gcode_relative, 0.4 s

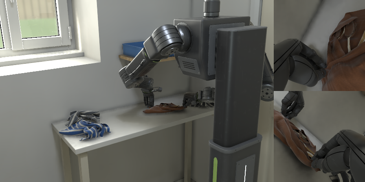R 412 -183 837, 50 0 -87, 87 0 50, 0, tips 13 37 105, 18 44 106, 3 40 106, -11 38 102, -24 40 92. L 563 -50 818, -3 -3 -100, -77 64 1, 0, tips 13 -38 101, 18 -47 105, 3 -45 103, -11 -44 102, -23 -45 92. Base. Camera -828 902 1420, 82 -50 -29, -53 -85 -3

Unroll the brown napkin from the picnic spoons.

T1 G91 G1 X0.0 Y0.0 Z0.0 A0.0 B0.0 C0.0 S0.1
T2 G91 G1 X-4.4 Y2.4 Z7.3 A-2.0 B-2.6 C2.2 S0.0
